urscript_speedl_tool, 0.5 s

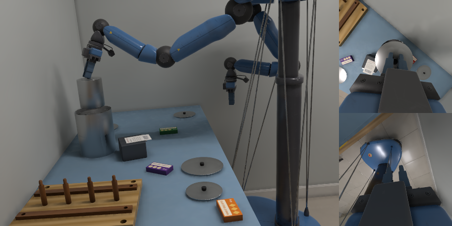R 326 477 1866, 0 100 0, 29 0 96, 21. L -389 202 1479, -36 91 -21, -50 0 87, 16. Base. Camera 574, -2 27 96, 100 8 0

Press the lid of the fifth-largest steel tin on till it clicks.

speedl(in_tool([0.000, 0.000, 0.000, 0.00, 0.00, 0.00]), a=5) # right
rq_move(199) # right
speedl(in_tool([-0.043, 0.011, 0.093, 0.00, 0.00, 0.00]), a=5) # left
rq_move(255) # left
set_base([0.000, 0.000, 0.000])
